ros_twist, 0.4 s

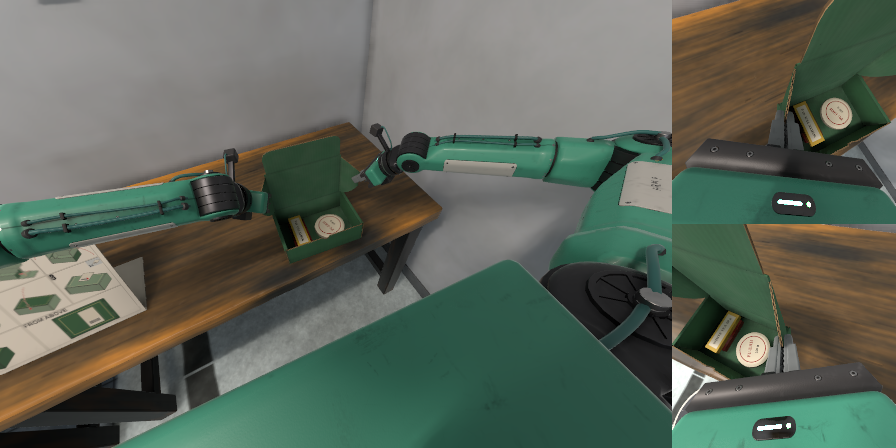R 611 -319 953, 60 35 -72, 54 -84 3, 2. L 614 -26 970, 56 -34 -75, -54 -84 -3, 2. Base. Head -24 52. Camera 124 -32 1446, 56 -25 -79, -41 -91 0

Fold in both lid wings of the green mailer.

right_twist: {linear: {x: -0.030, y: 0.040, z: -0.011}, angular: {x: 0.05, y: -0.13, z: -0.70}}
right_gripper: {position: 0.000}
left_twist: {linear: {x: -0.031, y: -0.037, z: -0.010}, angular: {x: -0.05, y: -0.14, z: 0.72}}
left_gripper: {position: 0.000}
cmd_vel: {linear: {x: 0.000, y: 0.000}, angular: {z: 0.000}}
head: {pan: 0.00, tilt: 0.00}
